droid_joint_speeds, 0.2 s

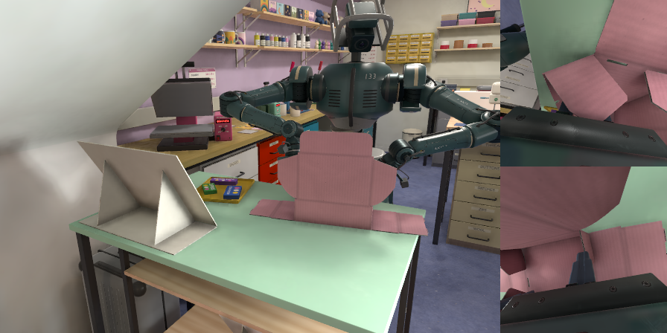R joints 80 46 -100 114 -125 60 -103, 470 -126 78, 39 20 -90, 6 -98 -19, 0. L joints 63 48 -91 114 81 -44 153, 368 52 42, 1 -60 -80, 100 2 0, 26. Torso joints 405. Base. Camera 1531 104 484, -90 -34 -28, -34 94 -2

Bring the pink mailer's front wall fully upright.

[0.00, -0.01, 0.00, -0.01, 0.00, 0.00, 0.00, 1.00, -0.03, -0.08, 0.02, -0.22, 0.13, 0.01, -0.20, 0.77, 0.000, 0.000, 0.000, 0.00]
